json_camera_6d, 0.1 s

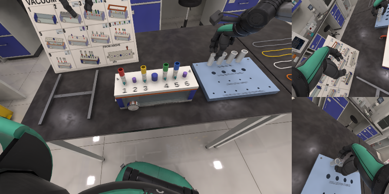R 288 -184 499, 6 56 82, 7 -83 56, 32, tips 15 23 124, 24 70 125, 7 70 126, -10 40 66, -22 39 60. L -202 -272 371, 6 56 83, -60 68 -42, 36, tips 15 -21 124, 24 -72 125, 7 -73 125, -10 -40 66, -22 -39 59. Base. Head 17 46. Camera 1231, -5 -56 -83
{"right": {"position": [0.288, -0.184, 0.499], "rotation": [-0.995, -0.027, 0.094, 0.075, -0.827, 0.558], "gripper": 0.032, "thumb": [0.015, 0.023, 0.124], "index": [0.024, 0.070, 0.125], "middle": [0.007, 0.070, 0.126], "ring": [-0.010, 0.040, 0.066], "little": [-0.022, 0.039, 0.060]}, "left": {"position": [-0.202, -0.272, 0.371], "rotation": [0.798, 0.474, -0.373, -0.600, 0.682, -0.417], "gripper": 0.036, "thumb": [0.015, -0.021, 0.124], "index": [0.024, -0.072, 0.125], "middle": [0.007, -0.073, 0.125], "ring": [-0.010, -0.040, 0.066], "little": [-0.022, -0.039, 0.059]}, "base": [0.000, 0.000, 0.000], "head": [0.300, 0.800]}

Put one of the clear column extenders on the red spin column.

{"right": {"position": [0.287, -0.177, 0.508], "rotation": [-0.995, -0.027, 0.095, 0.075, -0.828, 0.555], "gripper": 0.032, "thumb": [0.015, 0.023, 0.124], "index": [0.024, 0.070, 0.125], "middle": [0.007, 0.070, 0.126], "ring": [-0.010, 0.040, 0.066], "little": [-0.021, 0.039, 0.060]}, "left": {"position": [-0.202, -0.272, 0.371], "rotation": [0.798, 0.474, -0.373, -0.600, 0.682, -0.417], "gripper": 0.036, "thumb": [0.015, -0.021, 0.124], "index": [0.024, -0.072, 0.125], "middle": [0.007, -0.073, 0.125], "ring": [-0.010, -0.040, 0.066], "little": [-0.021, -0.040, 0.059]}, "base": [0.000, 0.000, 0.000], "head": [0.300, 0.800]}
